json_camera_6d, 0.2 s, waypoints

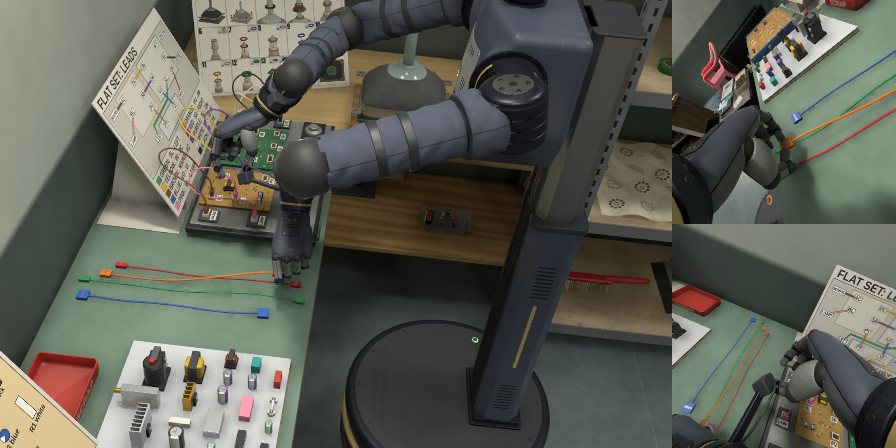R -202 -99 1521, -10 93 35, -99 -12 3, 13, tips 15 27 125, 15 66 125, 6 44 74, -10 41 66, -21 39 60. L -106 102 1547, -7 75 65, 7 -65 76, 4, tips 18 -34 106, 18 -61 107, 7 -45 63, -10 -42 56, -22 -42 51. Base. Camera 1899, 7 -75 -65
{"right": {"position": [-0.202, -0.099, 1.521], "rotation": [-0.066, 0.347, -0.936, -0.993, -0.116, 0.027], "gripper": 0.013, "thumb": [0.015, 0.027, 0.125], "index": [0.015, 0.066, 0.125], "middle": [0.006, 0.044, 0.074], "ring": [-0.010, 0.041, 0.066], "little": [-0.021, 0.039, 0.060]}, "left": {"position": [-0.106, 0.102, 1.547], "rotation": [-0.995, -0.098, 0.005, 0.068, -0.650, 0.757], "gripper": 0.004, "thumb": [0.018, -0.034, 0.106], "index": [0.018, -0.061, 0.107], "middle": [0.007, -0.045, 0.063], "ring": [-0.010, -0.042, 0.056], "little": [-0.022, -0.042, 0.051]}, "base": [0.000, 0.000, 0.000]}

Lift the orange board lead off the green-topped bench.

{"right": {"position": [-0.202, -0.099, 1.521], "rotation": [-0.066, 0.347, -0.935, -0.993, -0.116, 0.027], "gripper": 0.013, "thumb": [0.015, 0.026, 0.125], "index": [0.015, 0.066, 0.125], "middle": [0.006, 0.044, 0.074], "ring": [-0.010, 0.041, 0.065], "little": [-0.021, 0.040, 0.060]}, "left": {"position": [-0.106, 0.098, 1.543], "rotation": [-0.995, -0.097, 0.006, 0.068, -0.648, 0.758], "gripper": 0.000, "thumb": [0.018, -0.038, 0.103], "index": [0.019, -0.056, 0.105], "middle": [0.007, -0.045, 0.062], "ring": [-0.011, -0.042, 0.057], "little": [-0.021, -0.041, 0.051]}, "base": [0.000, 0.000, 0.000]}
